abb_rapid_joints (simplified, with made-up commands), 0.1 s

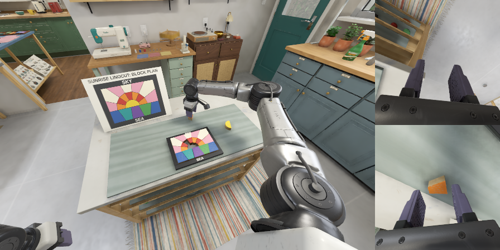R joints 88 79 -96 86 90 -82 4, 468 -584 804, 0 0 -100, -6 100 0, 46. L joints 82 34 -85 102 83 -92 47, 520 132 821, 0 1 -100, 35 94 1, 42. Torso joints 253. Base. Head -60 47. Camera 199 -69 1321, 34 -59 -74, -87 -50 0
T_ROB_R: MoveAbsJ [87.8,78.6,-96.1,86.2,90.1,-81.6,4.3], v10, fine, tool0;
T_ROB_R: g_MoveTo 46.1;
T_ROB_L: MoveAbsJ [82.2,34.1,-85.4,101.7,83.4,-91.7,46.7], v10, fine, tool0;
T_ROB_L: g_MoveTo 42.1;
Set_torso [252.8];
Set_base [0.0,0.0,0.0];
Set_head [-60.1,47.5];

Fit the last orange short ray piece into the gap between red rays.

T_ROB_R: MoveAbsJ [86.4,78.4,-96.4,85.9,90.0,-79.9,4.2], v80, fine, tool0;
Set_base [-0.2,-0.2,0.0];
Set_head [-60.0,47.5];
